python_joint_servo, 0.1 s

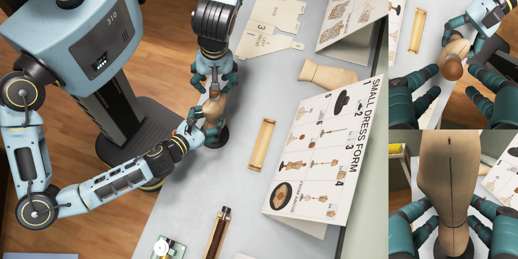R joints 42 47 -68 114 -75 26 -143, 418 45 152, 14 94 -30, 99 -15 0, 37, tips 18 -28 131, 19 25 131, -19 28 131, -19 -28 131. L joints 109 30 -86 104 -71 99 -70, 407 66 303, 0 0 -100, -83 -56 0, 40, tips 19 28 131, 19 -28 131, -19 -27 131, -19 27 131. Torso joints 656. Base. Camera 625 -276 961, -26 29 -92, 82 57 -6
right.servo_j([0.737, 0.814, -1.180, 1.990, -1.304, 0.450, -2.494])
right.gripper.move(0.037)
right.move_thumb(0.018, -0.028, 0.131)
right.move_index(0.019, 0.025, 0.131)
right.move_middle(-0.019, 0.028, 0.131)
right.move_ring(-0.019, -0.028, 0.131)
left.servo_j([1.903, 0.531, -1.498, 1.823, -1.233, 1.725, -1.223])
left.gripper.move(0.040)
left.move_thumb(0.019, 0.028, 0.131)
left.move_index(0.019, -0.028, 0.131)
left.move_middle(-0.019, -0.027, 0.131)
left.move_ring(-0.019, 0.027, 0.131)
torso.move(0.656)
base.move(0.000, 0.000, 0.000)

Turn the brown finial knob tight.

right.servo_j([0.734, 0.814, -1.179, 1.989, -1.303, 0.450, -2.498])
right.gripper.move(0.021)
right.move_thumb(0.018, -0.018, 0.129)
right.move_index(0.019, 0.008, 0.125)
right.move_middle(-0.019, 0.012, 0.127)
right.move_ring(-0.019, -0.011, 0.126)
left.servo_j([1.953, 0.514, -1.545, 1.832, -1.196, 1.686, -0.632])
left.move_middle(-0.019, -0.026, 0.131)
